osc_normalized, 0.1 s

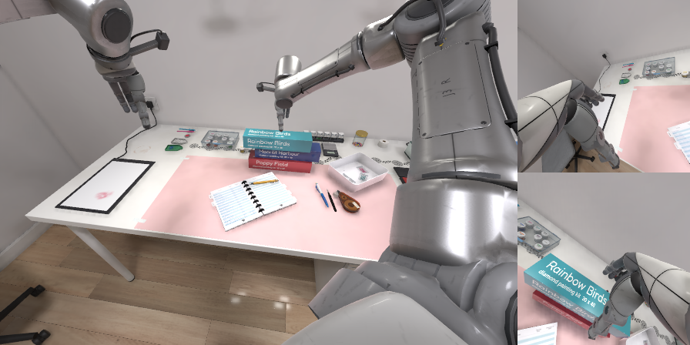R 658 -568 249, -1 0 -100, 71 -71 -1, 103, tips 9 -8 133, 25 111 135, 7 111 135, -11 111 131. L 680 -102 396, 0 0 -100, -100 0 0, 104, tips 9 10 133, 25 -112 135, 6 -113 135, -11 -113 131. Camera 124 -54 602, 61 -46 -65, -60 -80 0

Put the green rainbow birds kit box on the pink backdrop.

[0.034, -0.012, -0.045, 0.000, 0.000, 0.000, -0.98, 0.000, 0.000, 0.000, 0.000, 0.000, 0.000, 0.000, 0.000, 0.000, 0.000, 0.000, 0.000, 0.000, -0.001, 0.000, 0.000, 0.000, 0.000, -1.00, 0.000, 0.000, 0.000, 0.000, 0.000, 0.000, 0.000, 0.000, 0.000, 0.000, 0.000, 0.000]
